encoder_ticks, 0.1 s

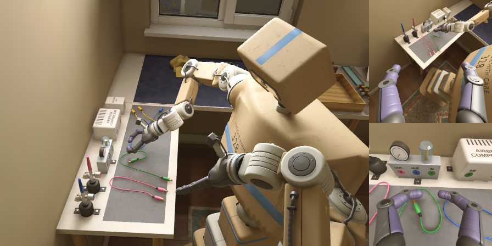R joints 28 70 -75 129 30 -67 160, 412 -391 61, 76 -20 -62, -27 -96 -1, 28, tips 0 -23 130, 0 22 131. L joints 109 41 -41 142 -78 26 -114, 269 87 388, 24 -66 -71, -85 -50 18, 126, tips 0 75 146, 0 -74 147. Torso joints 483. Base. Camera 471 553 945, -24 -74 -63, -96 26 6
2368,2847,1190,3519,2389,1288,3863,28,0,-23,130,0,22,131,3288,2514,1578,3658,1159,2344,747,126,0,75,146,0,-74,147,483,0,0,2048

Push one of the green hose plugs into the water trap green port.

2368,2845,1189,3517,2394,1289,3859,28,0,-23,130,0,22,131,3288,2514,1578,3658,1159,2344,747,126,0,75,146,0,-74,147,483,0,0,2048
